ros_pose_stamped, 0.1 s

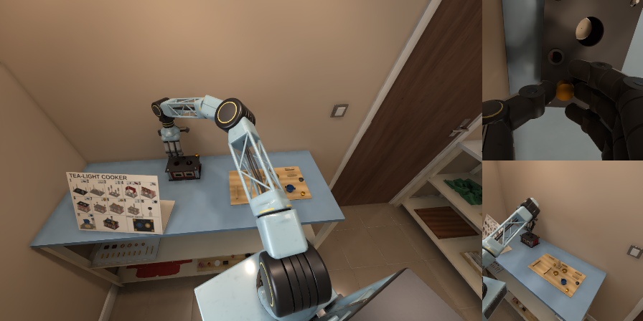R 911 130 1032, -7 2 -100, -94 33 7, 19, tips 0 -20 175, 30 14 176, 0 23 179, -30 15 177. Base. Camera 12 165 1757, 63 -33 -70, -46 -89 0
pose: {position: {x: 0.9113, y: 0.1298, z: 1.0321}, orientation: {x: 0.577, y: -0.816, z: -0.030, w: 0.022}}
gripper: {position: 0.0191}
thumb: {thumb_x: 0.0000, thumb_y: -0.0196, thumb_z: 0.1748}
index: {index_x: 0.0303, index_y: 0.0144, index_z: 0.1764}
middle: {middle_x: 0.0000, middle_y: 0.0228, middle_z: 0.1789}
ring: {ring_x: -0.0303, ring_y: 0.0149, ring_z: 0.1769}
base: {forward: 0.0000, left: 0.0000, turn_left: 0.000}

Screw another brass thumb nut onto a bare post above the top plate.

pose: {position: {x: 0.9357, y: 0.1589, z: 1.0261}, orientation: {x: 0.640, y: -0.767, z: -0.026, w: 0.024}}
gripper: {position: 0.0047}
thumb: {thumb_x: 0.0000, thumb_y: -0.0136, thumb_z: 0.1738}
index: {index_x: 0.0303, index_y: 0.0141, index_z: 0.1766}
middle: {middle_x: 0.0000, middle_y: 0.0108, middle_z: 0.1750}
ring: {ring_x: -0.0303, ring_y: 0.0139, ring_z: 0.1769}
base: {forward: 0.0001, left: 0.0000, turn_left: 0.000}
